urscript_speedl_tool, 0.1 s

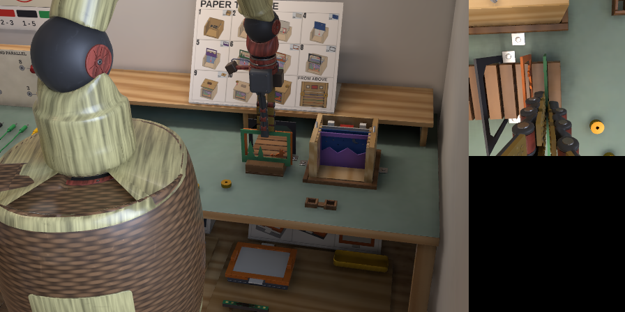R 39 787 1401, 0 100 0, -25 0 -97, 1. Base. Camera 1708, -3 52 85, 100 5 0

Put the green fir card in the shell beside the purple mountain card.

speedl(in_tool([0.031, 0.004, -0.215, 0.00, 0.00, 0.00]), a=5)
rq_move(255)
set_base([0.000, 0.000, 0.00])
